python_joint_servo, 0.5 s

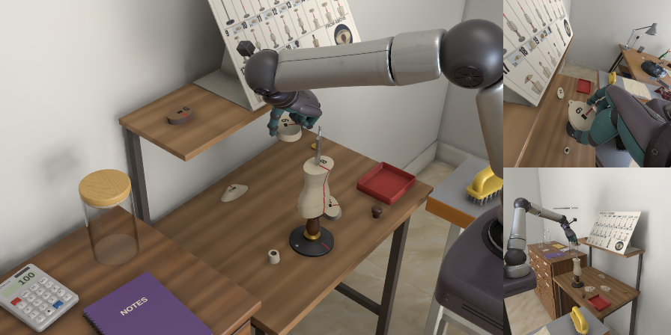R joints -54 32 -37 83 -21 80 136, 540 106 354, 30 -8 -95, -25 -97 0, 37, tips 15 11 124, 15 80 125, 6 45 63, -10 42 56, -22 42 51. Torso joints 665. Base. Camera -146 976 1070, 54 -59 -60, -74 -67 0
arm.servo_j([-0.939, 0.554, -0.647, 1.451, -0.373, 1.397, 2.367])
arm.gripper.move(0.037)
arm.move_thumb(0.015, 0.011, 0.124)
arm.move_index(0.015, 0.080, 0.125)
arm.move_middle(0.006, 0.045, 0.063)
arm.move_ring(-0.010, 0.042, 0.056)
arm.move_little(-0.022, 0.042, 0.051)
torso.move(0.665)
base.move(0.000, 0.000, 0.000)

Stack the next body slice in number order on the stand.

arm.servo_j([-0.870, 0.615, -0.708, 1.313, -0.235, 1.673, 2.539])
arm.gripper.move(0.021)
arm.move_thumb(0.015, 0.023, 0.123)
arm.move_index(0.016, 0.068, 0.124)
arm.move_ring(-0.011, 0.043, 0.056)
arm.move_little(-0.022, 0.042, 0.050)
